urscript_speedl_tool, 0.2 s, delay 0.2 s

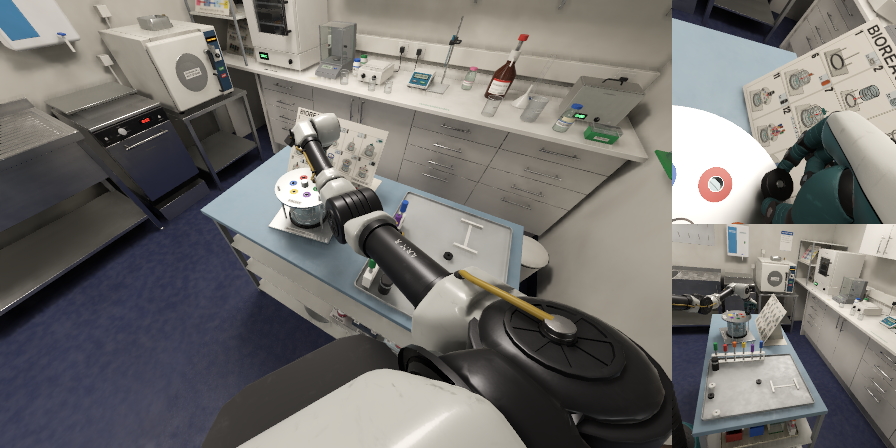R -80 505 694, 0 100 -1, -35 1 94, 13, tips 16 29 124, 15 68 125, 6 44 69, -10 42 62, -22 41 56. Base. Head -25 50. Camera 688, 0 77 64, 100 0 0

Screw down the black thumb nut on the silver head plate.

speedl(in_tool([0.000, 0.000, 0.000, 0.00, 0.00, 0.00]), a=5)
rq_move(210)
set_thumb([-0.058, 0.004, 0.000])
set_index([0.057, -0.006, 0.001])
set_middle([0.000, 0.000, 0.000])
set_ring([0.000, 0.000, 0.000])
set_little([0.000, 0.000, 0.000])
set_base([0.000, 0.000, 0.00])
set_head([0.00, 0.00])
